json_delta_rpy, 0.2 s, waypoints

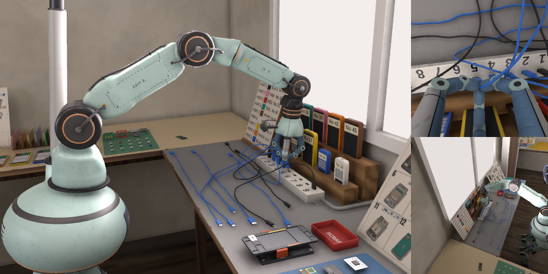R 608 -44 73, -6 9 -99, 66 75 3, 0, tips 0 -8 133, 6 5 134, -8 4 131. Base. Camera -63 -1049 515, 34 89 -29, 93 -37 -4

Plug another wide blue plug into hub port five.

{"arm": {"position": {"x": 0.0, "y": 0.0, "z": -4.0}, "rotation": {"roll": 0.0, "pitch": 0.0, "yaw": 0.1}, "thumb": {"thumb_x": 0.0, "thumb_y": 3.2, "thumb_z": -2.1}, "index": {"index_x": -5.1, "index_y": -5.0, "index_z": -4.1}, "middle": {"middle_x": 1.4, "middle_y": -0.3, "middle_z": -1.0}}, "base": {"forward": -0.1, "left": -0.1, "turn_left": 0.0}}
